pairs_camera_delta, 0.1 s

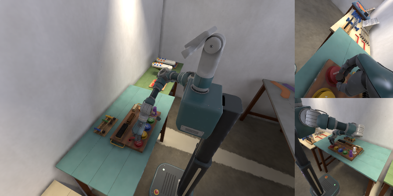R -56 282 1008, -11 74 66, -41 57 -71, 21, tips 15 28 125, 24 64 126, 6 65 126, -10 40 66, -21 39 60. Base. Camera 1754, 3 -76 -64

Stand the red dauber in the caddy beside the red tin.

position x=-3 y=-13 z=-10 rotation rx=-2.2 ry=+2.8 rz=-3.1 grip=-16 thumb thumb_x=+0 thumb_y=+8 thumb_z=-2 index index_x=-1 index_y=-5 index_z=-1 middle middle_x=+0 middle_y=-3 middle_z=-1 ring ring_x=+0 ring_y=+0 ring_z=-2 little little_x=+0 little_y=+0 little_z=-1 | base forward=+0 left=+0 turn_left=+0.0
